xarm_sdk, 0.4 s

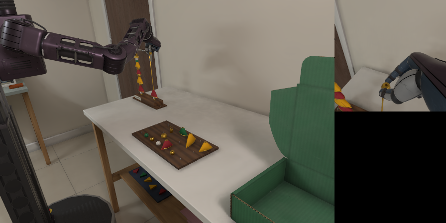R 621 18 296, -3 57 -82, 99 10 3, 5, tips 14 26 105, 13 50 106, 6 37 55, -8 35 49, -18 34 44. Base. Camera 110 -1112 458, 42 83 -38, 87 -48 -9
arm.set_servo_cartesian([621.3, 18.2, 295.8, 177.9, -35.1, 96.9])
arm.set_gripper_position(52)
arm.move_thumb(13.6, 25.9, 105.0)
arm.move_index(13.1, 50.0, 106.3)
arm.move_middle(5.8, 36.8, 55.0)
arm.move_ring(-8.1, 35.1, 48.6)
arm.move_little(-18.2, 34.1, 44.3)
base.move(0.0, 0.0, 0.0)

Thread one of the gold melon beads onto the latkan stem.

arm.set_servo_cartesian([616.5, 20.8, 292.6, 177.5, -35.3, 97.1])
arm.set_gripper_position(0)
arm.move_thumb(14.4, 34.3, 102.9)
arm.move_index(14.4, 41.5, 103.8)
arm.move_middle(5.8, 36.8, 55.1)
arm.move_ring(-8.2, 35.1, 48.6)
arm.move_little(-18.0, 34.0, 44.3)
base.move(0.0, 0.2, 0.0)
